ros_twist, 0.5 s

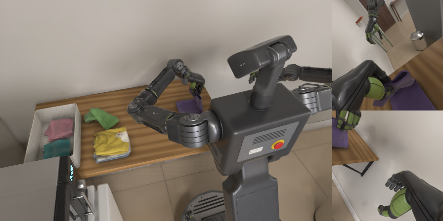R 418 -314 1000, 24 9 -97, 89 36 26, 53, tips 15 13 125, 21 80 125, 4 80 125, -12 81 121, -27 83 110. L 458 16 1006, -1 -7 -100, 9 99 -7, 1, tips 14 -34 125, 20 -51 126, 3 -50 127, -12 -47 122, -28 -49 109. Base. Camera -444 442 1863, 68 -19 -71, -29 -95 -3

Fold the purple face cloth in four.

right_twist: {linear: {x: 0.000, y: 0.000, z: 0.000}, angular: {x: 0.00, y: 0.00, z: 0.00}}
right_gripper: {position: 0.052}
right_thumb: {thumb_x: 0.000, thumb_y: 0.000, thumb_z: 0.000}
right_index: {index_x: 0.000, index_y: 0.000, index_z: 0.000}
right_middle: {middle_x: 0.000, middle_y: 0.000, middle_z: 0.000}
right_ring: {ring_x: 0.000, ring_y: 0.000, ring_z: 0.000}
right_little: {little_x: 0.000, little_y: 0.000, little_z: 0.000}
left_twist: {linear: {x: 0.008, y: 0.068, z: -0.021}, angular: {x: -0.40, y: 0.03, z: 0.00}}
left_gripper: {position: 0.000}
left_thumb: {thumb_x: 0.000, thumb_y: 0.000, thumb_z: 0.000}
left_index: {index_x: 0.000, index_y: 0.000, index_z: 0.000}
left_middle: {middle_x: 0.000, middle_y: 0.000, middle_z: 0.000}
left_ring: {ring_x: 0.000, ring_y: 0.000, ring_z: 0.000}
left_little: {little_x: 0.000, little_y: 0.000, little_z: 0.000}
cmd_vel: {linear: {x: 0.000, y: 0.000}, angular: {z: 0.000}}
